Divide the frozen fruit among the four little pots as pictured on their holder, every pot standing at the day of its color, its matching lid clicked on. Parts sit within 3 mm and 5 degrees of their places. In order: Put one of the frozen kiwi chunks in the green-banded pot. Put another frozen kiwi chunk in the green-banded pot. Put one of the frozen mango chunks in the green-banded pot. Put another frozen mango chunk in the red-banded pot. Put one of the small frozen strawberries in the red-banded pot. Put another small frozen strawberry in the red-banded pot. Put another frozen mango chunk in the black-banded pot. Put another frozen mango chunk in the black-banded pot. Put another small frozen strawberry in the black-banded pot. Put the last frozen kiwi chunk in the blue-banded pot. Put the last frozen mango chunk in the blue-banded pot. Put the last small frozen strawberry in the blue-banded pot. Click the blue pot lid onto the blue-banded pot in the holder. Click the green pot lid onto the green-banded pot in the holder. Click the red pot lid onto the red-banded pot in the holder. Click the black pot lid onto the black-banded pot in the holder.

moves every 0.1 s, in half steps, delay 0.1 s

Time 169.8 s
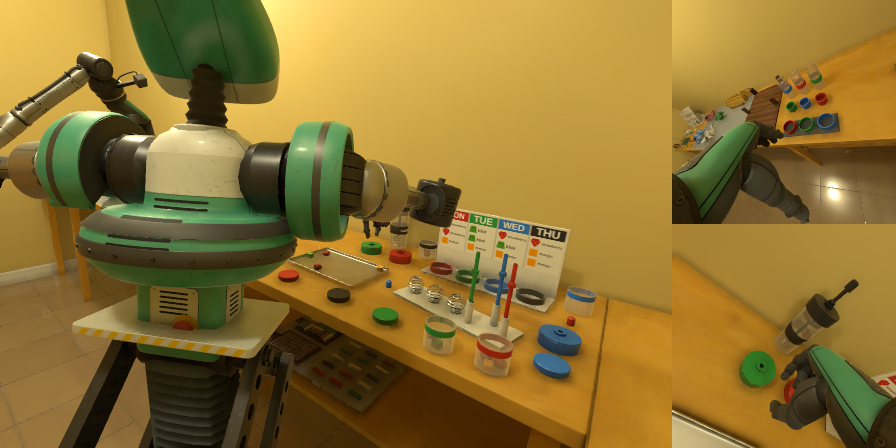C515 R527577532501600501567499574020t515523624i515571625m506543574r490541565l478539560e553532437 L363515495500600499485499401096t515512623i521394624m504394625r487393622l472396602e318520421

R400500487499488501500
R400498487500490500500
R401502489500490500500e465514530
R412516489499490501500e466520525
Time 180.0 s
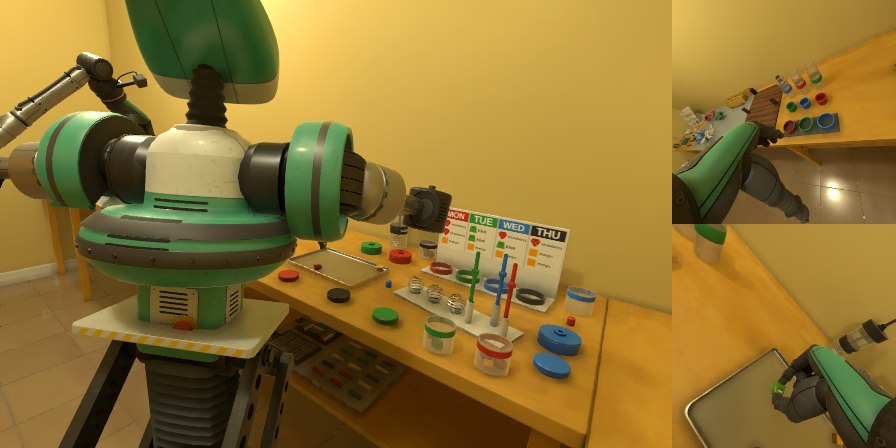C515 R497581514500600500535499594004t516532624i516559626m506544570r490540562l479539556e555535435 L363515495500600499485499401096t515512623i521394624m504394625r487393622l472396602e318520421

R591466449m500500497r500500497l500500498
R591474446500504500500
R592484445500504500500m500500497r500501497l500501498
R592488445499504499500
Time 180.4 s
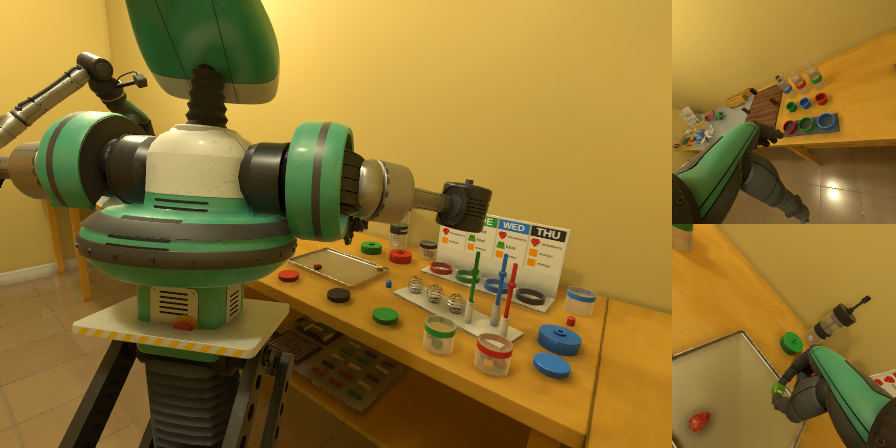C515 R516575502500600501538499592004t516532624i516558625m506544567r490540559l479540553e567528416 L363515495500600499485499401096t515512623i521394624m504394625r487393622l472396602e318520421

R591494443497506500500m500500497l500501498
R591498443500508500500
R592502442500508500500m500501498r500501499l500501499
R592504442499506499500
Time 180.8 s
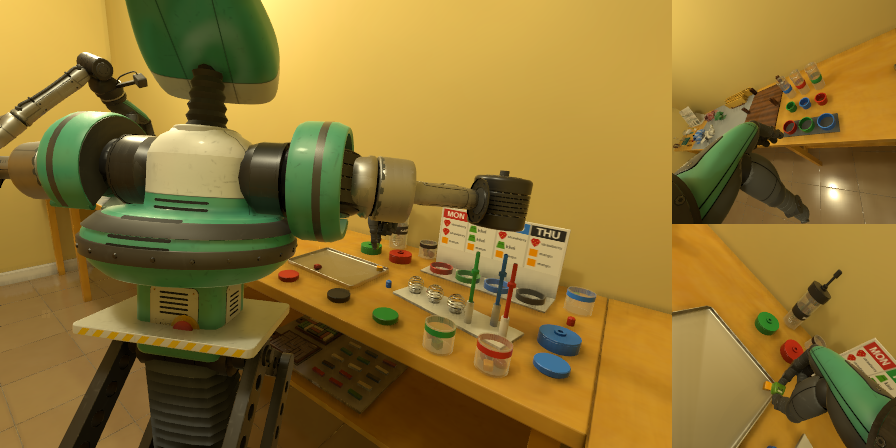C515 R536574490500600501543499590004t516532624i516558625m506544564r490541557l478541552e572521394 L363515495500600499485499401096t515512623i521394624m504394625r487393622l472396602e318520421

R593506444499508499500
R592504445499510501500m500500499r499501499
R592504445499510501500
R592504445499510499500
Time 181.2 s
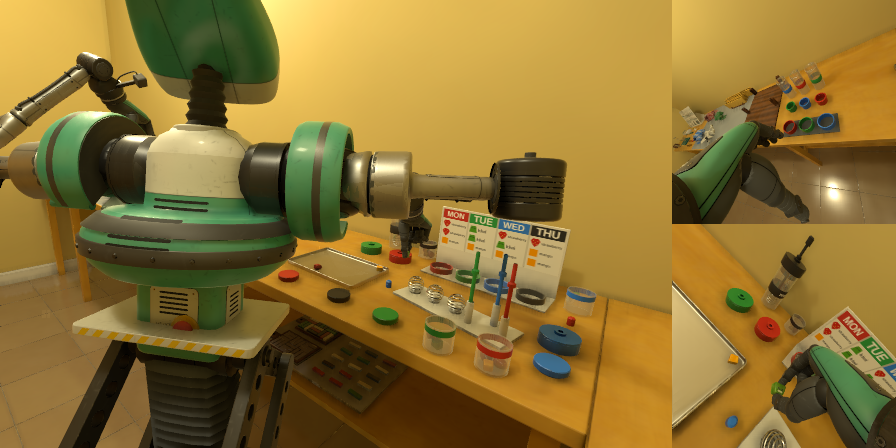C515 R557576478499600500549500587004t516532624i516558625m506545563r490542556l478541551e571512375 L363515495500600499485499401096t515512623i521394624m504394625r487393622l472396602e318520421

R593504446499512499500
R595504448500514500500
R596504449500516500500e480480452
R596504449500518500500e483490463
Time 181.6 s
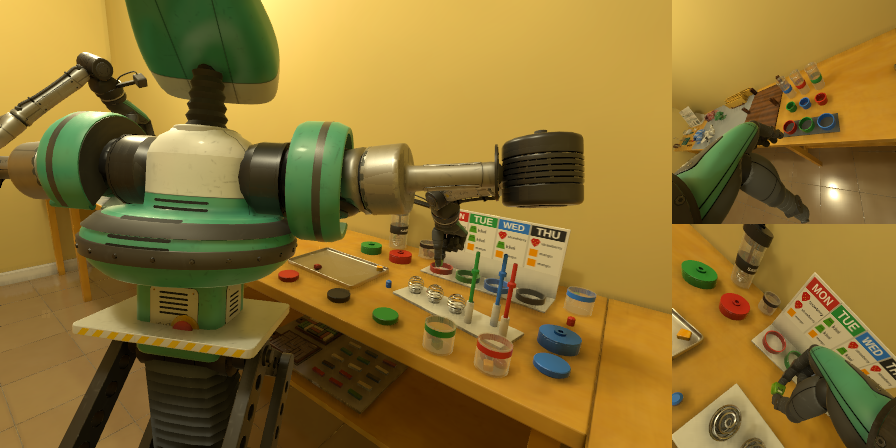C515 R575577468500600500556500583004t516532624i516558625m506545563r490542556l478541551e567506365 L363515495500600499485499401096t515512623i521394624m504394625r487393622l472396602e318520421

R598500453501520499500
R598500453501522499500
R598502456499524499500
R599500460499524499500
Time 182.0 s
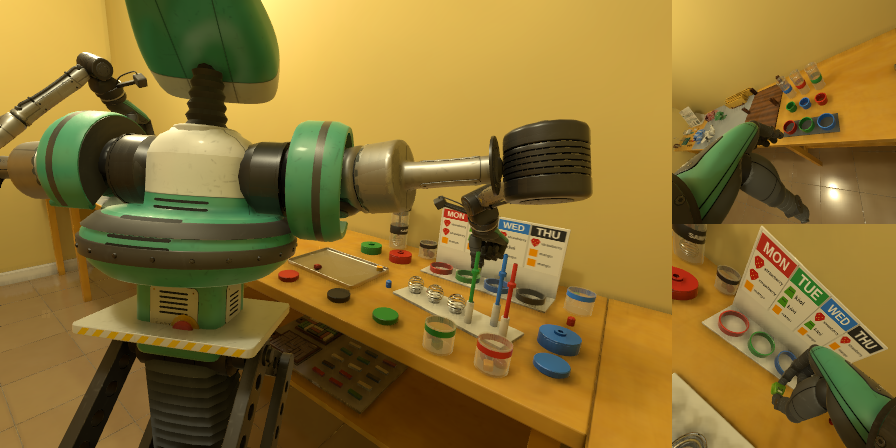C515 R598577456500600500570500572004t516532624i516558625m506545563r490542556l478541551e564503358 L363515495500600499485499401096t515512623i521394624m504394625r487393622l472396602e318520421

R602498463500526500500e501506501
R603498465500530500500
R603500468500530500500
R603500473499530499500
